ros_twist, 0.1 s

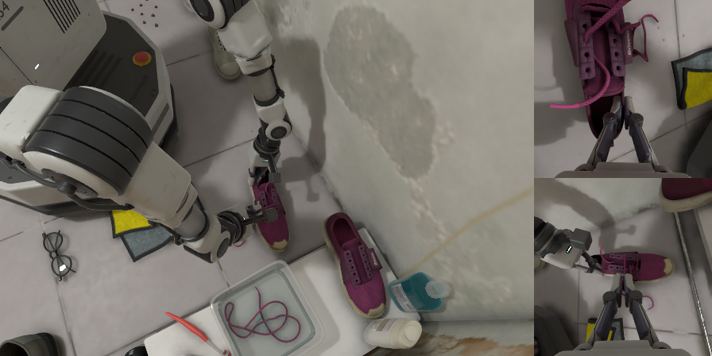R 583 -115 166, 25 61 -76, 62 -70 -35, 3. L 538 6 63, -11 -35 -93, -85 -45 27, 3. Camera 648 -360 947, -8 40 -91, 95 32 5

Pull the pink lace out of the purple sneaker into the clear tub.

right_twist: {linear: {x: -0.002, y: -0.008, z: -0.002}, angular: {x: 0.00, y: 0.00, z: 0.00}}
right_gripper: {position: 0.020}
left_twist: {linear: {x: 0.000, y: 0.000, z: 0.000}, angular: {x: 0.00, y: 0.00, z: 0.00}}
left_gripper: {position: 0.000}
